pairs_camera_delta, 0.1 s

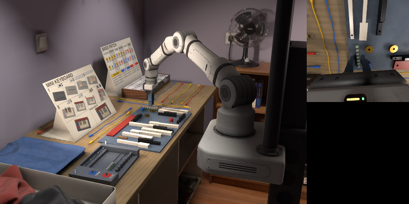R -12 7 2097, 0 95 32, -29 30 -91, 21. Base. Camera 718, 0 -95 -32

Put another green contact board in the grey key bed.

position x=+1 y=+12 z=+5 | base forward=+0 left=+0 turn_left=+0.0
